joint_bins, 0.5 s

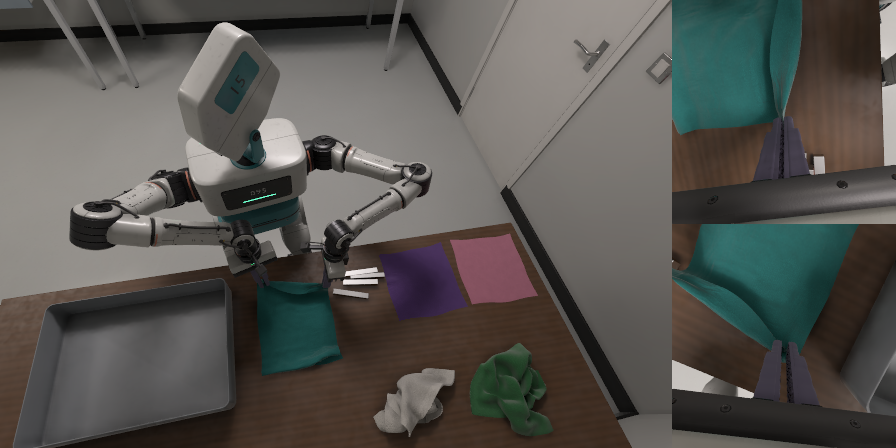R joints 134 22 -119 128 110 -57 87, 339 -60 878, 15 6 -99, 9 -99 -5, 8. L joints 103 46 -95 121 95 -80 -24, 404 129 868, 12 -14 -98, -98 16 -14, 2. Torso joints 249. Base. Camera 752 -38 1888, -46 23 -86, 35 93 6

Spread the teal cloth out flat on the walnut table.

101 120 126 130 142 138 124 16 115 121 120 128 143 117 134 4 128 128 128 128
